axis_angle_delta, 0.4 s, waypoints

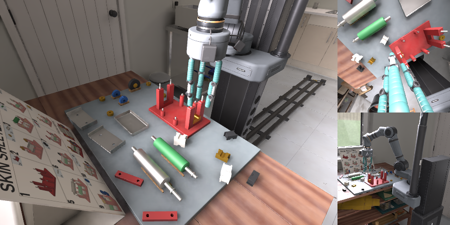R 526 180 166, 0 0 -100, 22 -97 0, 45. Base. Camera 914 474 467, -54 -60 -60, -76 65 3

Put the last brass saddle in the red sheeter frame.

position: 0.9 6.9 -4.9; rotation: -0.01 0.00 -1.00 40.4
base: 0.0 0.0 0.0
